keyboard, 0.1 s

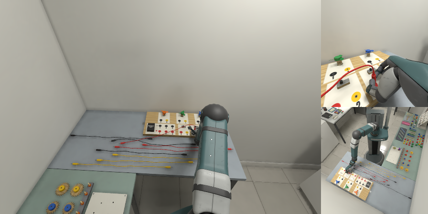R 250 838 744, -35 73 58, 82 -6 57, 1, tips 21 34 106, 19 56 107, 6 45 63. Base. Camera 873, 0 63 77, 100 0 0

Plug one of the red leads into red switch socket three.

> a1 x1
